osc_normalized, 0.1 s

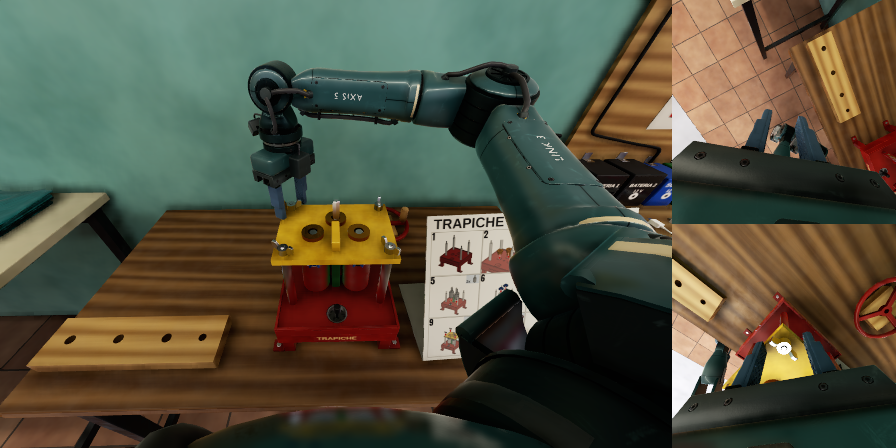R 492 -181 262, 0 0 -100, 43 -90 0, 52. L 334 342 356, 25 8 -96, 34 -94 1, 34. Base. Head -32 40. Camera 102 -45 546, 66 -40 -64, -53 -85 0

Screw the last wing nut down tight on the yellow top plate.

[0.000, 0.000, 0.000, 0.001, -0.001, 0.033, 0.75, 0.000, 0.000, 0.000, 0.000, 0.000, 0.000, 0.38, 0.000, 0.000, 0.000, 0.000, 0.000]
